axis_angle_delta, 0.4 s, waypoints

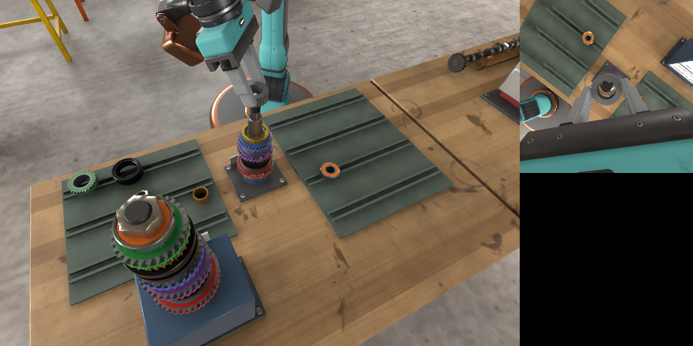R 650 -297 257, 22 30 -93, 82 -58 1, 47. Camera 1014 -424 559, -54 21 -82, 34 94 1

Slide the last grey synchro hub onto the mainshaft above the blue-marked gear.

position: -0.3 0.1 -2.9; rotation: 0.97 -0.24 0.04 1.5; gripper: 4.0
